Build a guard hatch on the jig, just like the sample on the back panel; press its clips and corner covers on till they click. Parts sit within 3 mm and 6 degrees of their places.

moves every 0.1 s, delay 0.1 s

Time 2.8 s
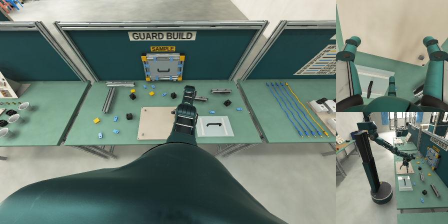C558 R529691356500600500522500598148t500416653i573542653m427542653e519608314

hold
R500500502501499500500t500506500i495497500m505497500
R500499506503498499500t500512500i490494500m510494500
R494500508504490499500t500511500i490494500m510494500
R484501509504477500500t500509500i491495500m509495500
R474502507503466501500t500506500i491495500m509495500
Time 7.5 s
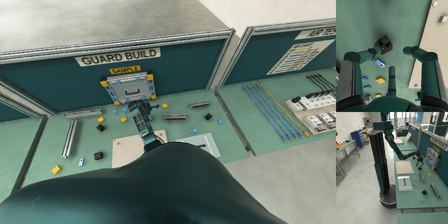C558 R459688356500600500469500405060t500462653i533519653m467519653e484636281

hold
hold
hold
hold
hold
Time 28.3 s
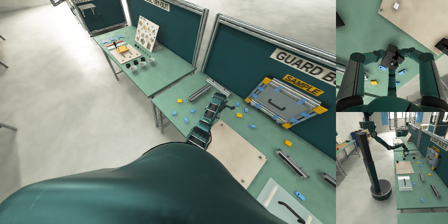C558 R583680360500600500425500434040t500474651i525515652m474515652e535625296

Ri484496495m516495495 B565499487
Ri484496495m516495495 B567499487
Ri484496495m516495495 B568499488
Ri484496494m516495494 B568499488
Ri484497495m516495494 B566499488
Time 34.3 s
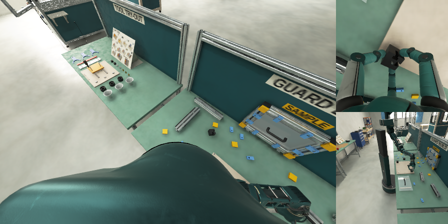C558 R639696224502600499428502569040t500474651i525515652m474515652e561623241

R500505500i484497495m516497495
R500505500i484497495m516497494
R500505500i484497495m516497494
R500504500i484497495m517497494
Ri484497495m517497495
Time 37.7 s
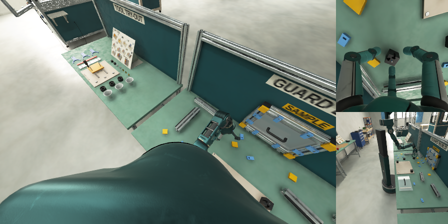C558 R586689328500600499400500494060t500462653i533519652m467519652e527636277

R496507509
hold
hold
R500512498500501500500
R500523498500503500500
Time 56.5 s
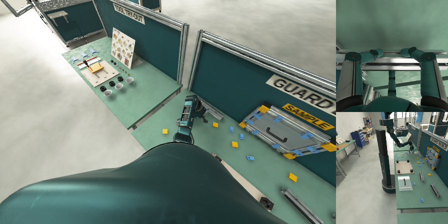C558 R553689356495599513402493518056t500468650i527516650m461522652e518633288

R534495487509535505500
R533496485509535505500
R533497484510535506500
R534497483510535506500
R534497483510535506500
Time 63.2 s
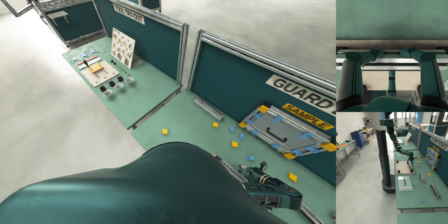C558 R611693254499600499527499404055t500468650i527515650m461523652e551631242

R500510500
R500508500
R500505500
R500502500
R500500500
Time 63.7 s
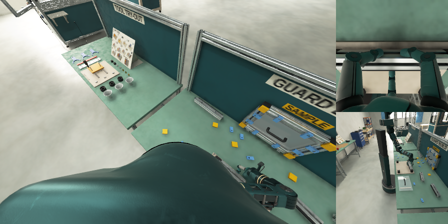C558 R611698254499600499527499404055t500468650i527515650m461523652e552631242

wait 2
R500500500t500506498i490494496m524486493
R500499500t500496501i501500500m513492497
Rt500485502i512507502m500500499
R500498500t500482502i516509502m496502500
R501495500t500484501i516510502m495503500
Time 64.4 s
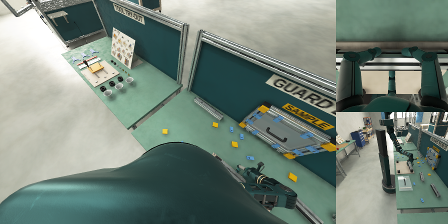C558 R612698254499600499527499404072t500455652i536521652m459523652e552630242

R501491501t500494500i509505500
R503484505499498498500t500499500i503502500m498501500
R504478512498493496500
R506477531496482494500i499499500
R507482549494471492500
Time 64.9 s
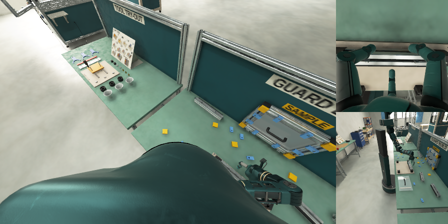C558 R614689261505600496539494408085t500450652i544526652m456525652e552631246

R505493560493462490500
R501503563495458490500
R494510560497456491500
R489511555499456491500
R484513548501456492500
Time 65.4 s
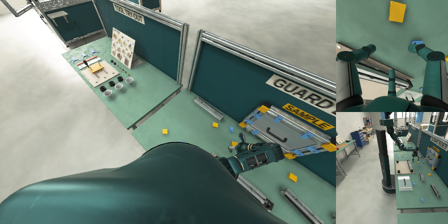C558 R613690292526597500589476461085t500450652i544525652m456525652e552628263

R481513544502455493500
R478512541502455494500
R476509540502454495500
R474506538501454496500
R473503537501455496500
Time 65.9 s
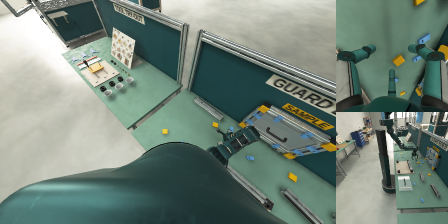C558 R601696315525593526586466539085t500450652i544525652m456525652e546629272

R472499536500455496500
R471496536499454495500
R470493536499454495500
R468492536498455496500
R466490535498455496500
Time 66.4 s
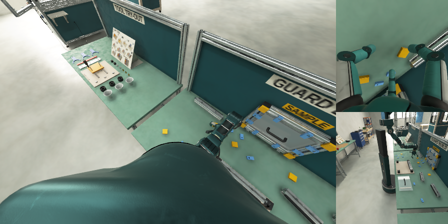C558 R585693335505593537525463589085t500450652i544525652m456525652e540628283

R465489534498455496500
R463487534499455496500
R462487533499455496500
R461487531499455495500
R461486531500454495500
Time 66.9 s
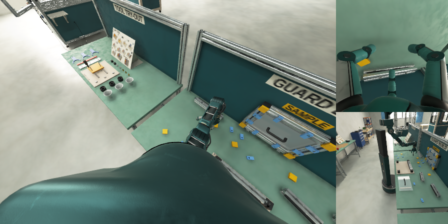C558 R564687352483594529447467578085t500450652i544525652m456525652e531626293

R461485530500454495500
R461485530500455494500
R460485530501455494500
R460485529502455494500
R460484528502455494500
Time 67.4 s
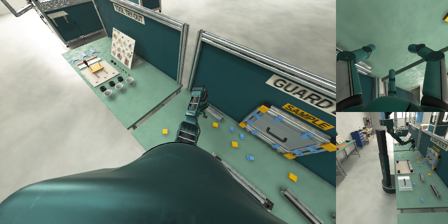C558 R543679368477597511403476509085t500450652i544525652m456525652e520623301

R459484527502456494500
R459484527502456493500
R458485526502455492500
R458484526503455491500
R460485525504458491500
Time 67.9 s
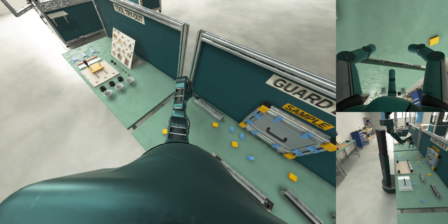C558 R521671382488599498426489433085t500450652i544525652m456525652e508620306

R467487521504466492500
R475491516503474493500
R484496510503483496500
R491499506502490498500
R496500503
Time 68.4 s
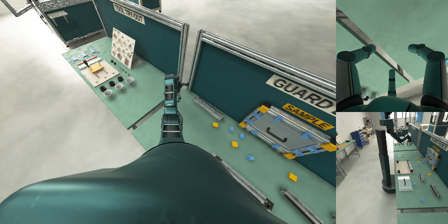C558 R509667390500600500461500408085t500450652i544525652m456525652e502618308

hold
hold
hold
R500500500500500500500 B501500496
B502500485
B504500469
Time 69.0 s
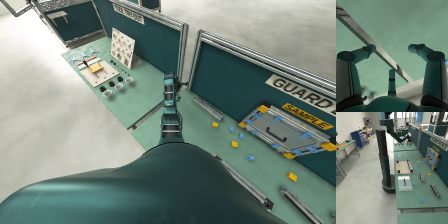C558 R509666391500600500462500408085t500450652i544525652m456525652e502618309

R502500500 B506500453
R503500500 B507500440
R503501500 B508499432
R502500500 B509499429
B509499431
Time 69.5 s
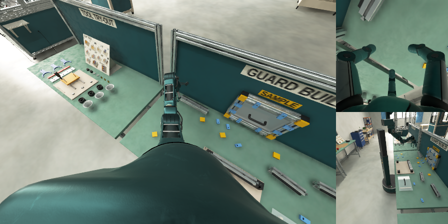C558 R509667390500600500462500408085t500450652i544525652m456525652e502618308

B508499436
B507500444
B506500457
B504500472
R498500499 B502500488
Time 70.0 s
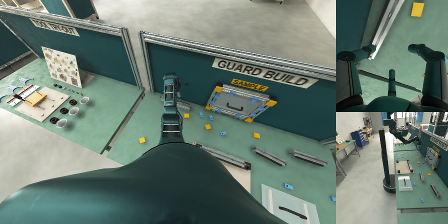C558 R509666390500600500462500408085t500450652i544525652m456525652e501618308

R497500499
hold
hold
hold
hold
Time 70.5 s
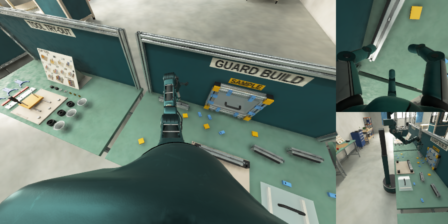C558 R509666390500600500462500408085t500450652i544525652m456525652e502618309

hold
R500504500e500505500
R499512500e500512500
R499520500e500519500
R500526500e500522499
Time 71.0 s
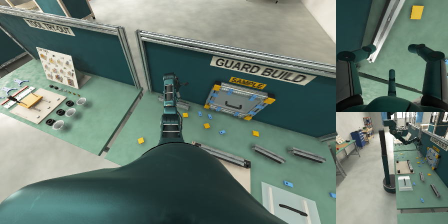C558 R508667390500600500462500408085t500450652i544525652m456525652e502618309

R501526500e500522499
R501523500e500521500
R500521500e500521500
R500520500e500521500
R500517500e500521500
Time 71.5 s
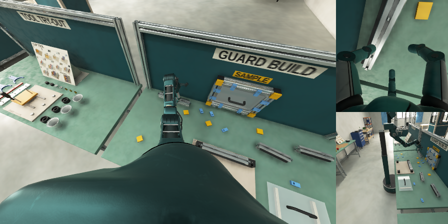C558 R509668390500600500462500408085t500450652i544525652m456525652e502618308

R500511500e500517501
hold
hold
hold
hold
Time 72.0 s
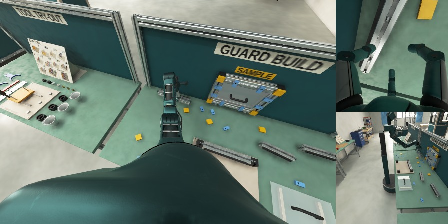C558 R509666390500600500462500408085t500450652i544525652m456525652e502618309

hold
R500499500t500505500i496497500m504498500
R499498501
R499497501t500505500i496498500m504497500
R499497501500499500500t500505500i496498500m504497500
R498498502501499500500t500505500i496498500m504497500
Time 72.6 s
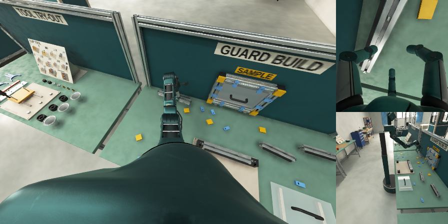C558 R508666391500600500462500407075t500455652i540523652m460523653e502618309

R496499503501498500500t500505500i496498500m504497500
R494501505501498500500t500505500i496498500m504497500
R493502506502497500500t500505500i496498500m504497500
R493502507502497500500t500505500i496498500m504497500
R492503507502497500500t500505500i496498500m505497500
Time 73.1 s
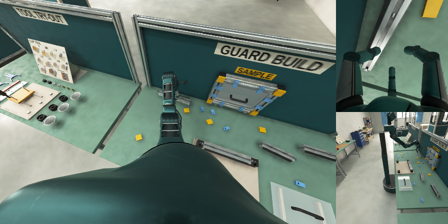C558 R506666393500600503466502406061t500463652i534520652m466520653e501617310

R491502509504496500500t500505500i496498500m505497500
R490503512506496500500t500505500i496498500m505497500
R489503514506496500500t500505500i496498500m505497500
R489503515507495500500t500504500i496498500m505497500
R490503515507495500500t500504500i496498500m505497500
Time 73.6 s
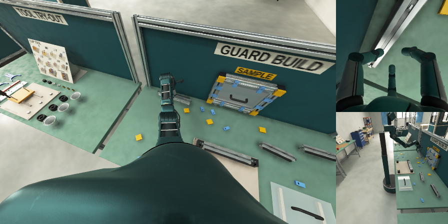C558 R500667399500599511473510404045t500471652i528516652m473515653e499616311

R491503513507496500500t500504500i496498500m505497500
R493501512508497500500t500504500i496498500m505497500
R495501510507497500500t500504500i496498500m505497500
R496501509507497500500t500504500i496498500m505497500
R497501509507498501500t500504500i496498500m505497500
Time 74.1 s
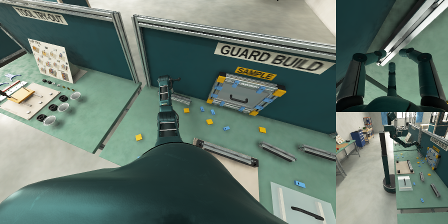C558 R496668406499597523480523405031t500477652i523513652m481511653e498616310

R498502507506499501500t500504500i496498500m505497500
R498502506505499500500t500504500i496498500m505497500
R498502504504499500500t500504500i496498500m505497500
R499502502t500504500i496498500m505497499
R500502502502500500500t500504500i496498500
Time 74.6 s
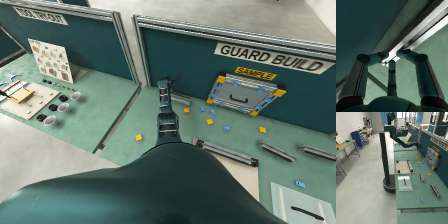C558 R495669410497595532482531407017t500484652i517510652m488507653e498618309

R500502502502499500500t500504500i496498500m503498500
Rt500504500i496498500
Rt500503500i496498500
Rt500502500i496497500
Rt500502499i497498498m503498498
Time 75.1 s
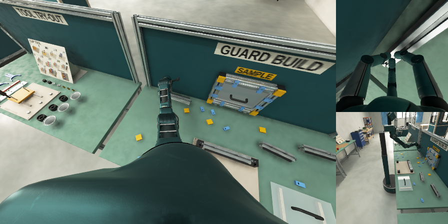C558 R495670410497594534483533407006t500489652i512507653m492505653e498618309

R500501501t500501500i498499500m500500499
R500507504i499499500m499500500
R501513507
R501515505
R500511501
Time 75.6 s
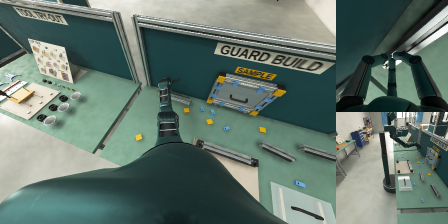C558 R495673412497594534483533407003t500490652i509505652m492505652e498614312

R499506497
R498504494
R496504490i501501501
R495504487
R494503483i502501502
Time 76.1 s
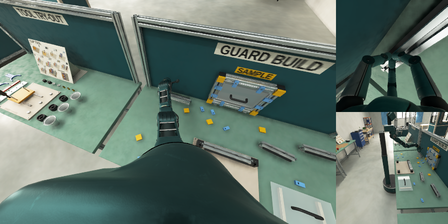C558 R494675410497594535483534407002t500490652i507504651m492505652e497619308

R493503481
R495502485m499500501
R497499493
R499494498i503502502
R499490499
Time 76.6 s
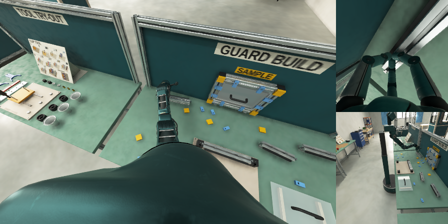C558 R492674404497594534483533407003t500490652i508505653m491505653e497624303

R500492499i501500500
Ri499500499
hold
hold
hold
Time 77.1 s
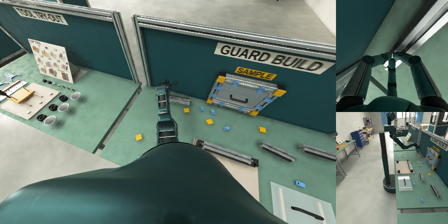C558 R492672404497594534483533407004t500490652i509505653m491505653e497624302

hold
R500498499t500494500i504503500m496502499
R500496497500501500500t500489500i509505500m491505499
R500496496499501500500t500484500i513508500m487508500
R501496496t500483500i516509500m484509500
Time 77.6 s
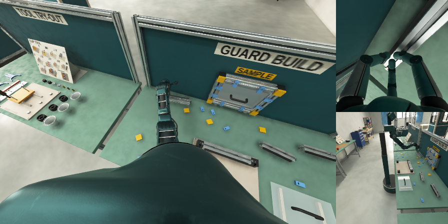C558 R492671403497594534482533407017t500482652i514508652m486508652e497625302

R501496494498501500500t500483500i516510500m484509500
R502496491497502501500t500483500i517510500m484509500
R502495487496502501500t500483500i516509500m484509500
R503496483496502500500t500486500i513508500m486508500
R503496481495503500500t500491500
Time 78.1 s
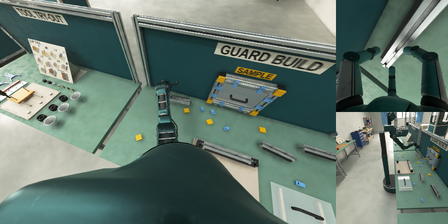C558 R493668398497596529479528406072t500455653i538522653m462522652e497627299

R504497482494503500500
R508498488493504500500
R513499494492504500500
R516499499492505500500
R517500500492505500500
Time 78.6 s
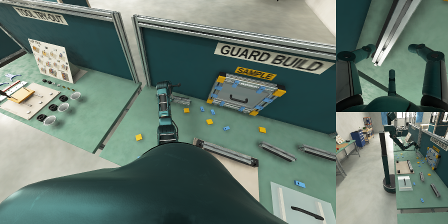C558 R498667391499598518473517405086t500449653i544525653m456526652e499626300

R517501500492505500500
R516500502492504500500
R513501504494503500500
R510502507496503500500
R508502508497502500500
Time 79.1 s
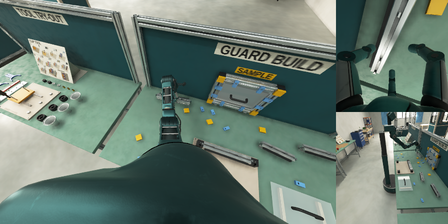C558 R506668392499600505465504406086t500449653i544525653m456526652e501619308

R509501508498502500500
R508502506498501500500
R506502504
R503502503499501499500
R502502502
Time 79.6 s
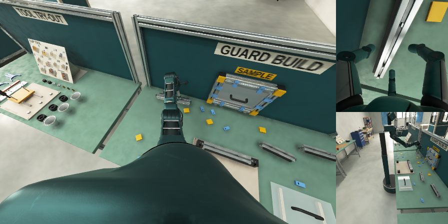C558 R509669395500600501463501407086t500449653i544525653m456526652e503613313

R501502502
R501503502
R501502501
hold
hold
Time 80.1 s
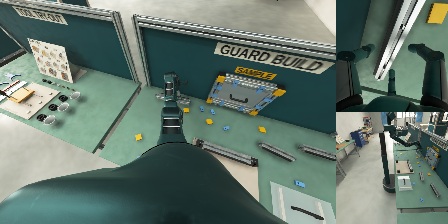C558 R510670396500600501462501407086t500449653i544525653m456526652e503612313

hold
R499505499499494501500
R498510498499489501500
R499516498500490500500
R499520498500494500500
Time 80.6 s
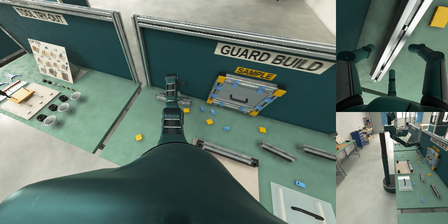C558 R509674396500600500473500404086t500449653i544525653m456526652e504613313

R500518499
R500513500
R500507500501500500500
hold
hold
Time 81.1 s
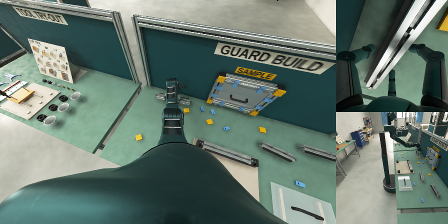C558 R509680395500600500475500403086t500449653i544525653m456526652e504613313

hold
Rt500506500i495497500m505497500
Rt500511500i490494500m510494500
Rt500512500i490494500m510494500
Rt500511500i490494500m510494500
Rt500503499i495497499m505497499
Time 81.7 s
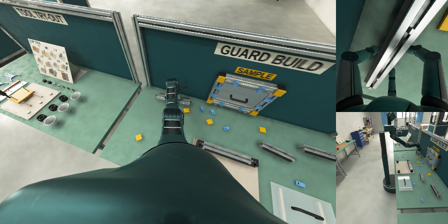C558 R509680395500600500475500403068t500458653i536521653m463521653e504613313

Rt500511497i487492496m513493496
Rt500518494i479488492m521488492
Rt500520494
R500496500t500521494i485491495m515491495
R500491500t500521495i489492496m510493497
